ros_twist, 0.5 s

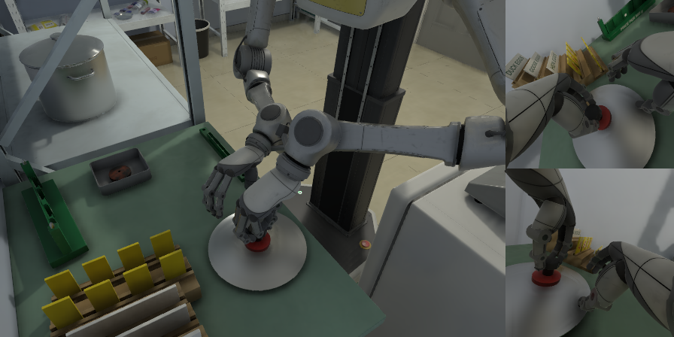R 550 168 887, 47 34 -81, 87 -7 48, 61, tips 12 12 134, 25 90 136, 6 89 135, -11 90 131. L 548 258 907, 0 1 -100, -99 10 0, 28, tips 15 -28 134, 26 -73 135, 6 -72 134, -11 -44 65. Base. Camera 841 613 1476, -46 -59 -66, -78 62 0

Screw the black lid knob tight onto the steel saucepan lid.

right_twist: {linear: {x: 0.000, y: 0.000, z: 0.000}, angular: {x: 0.00, y: 0.00, z: 0.00}}
right_gripper: {position: 0.069}
right_thumb: {thumb_x: 0.000, thumb_y: 0.000, thumb_z: 0.000}
right_index: {index_x: 0.000, index_y: 0.000, index_z: 0.000}
right_middle: {middle_x: 0.000, middle_y: 0.000, middle_z: 0.000}
right_ring: {ring_x: 0.000, ring_y: 0.000, ring_z: 0.000}
left_twist: {linear: {x: 0.001, y: 0.000, z: 0.001}, angular: {x: -0.01, y: 0.00, z: -0.74}}
left_gripper: {position: 0.013}
left_thumb: {thumb_x: -0.001, thumb_y: 0.000, thumb_z: 0.002}
left_index: {index_x: 0.000, index_y: 0.000, index_z: 0.000}
left_middle: {middle_x: 0.000, middle_y: 0.000, middle_z: 0.000}
left_ring: {ring_x: 0.000, ring_y: -0.003, ring_z: -0.006}
cmd_vel: {linear: {x: 0.000, y: 0.000}, angular: {z: 0.000}}
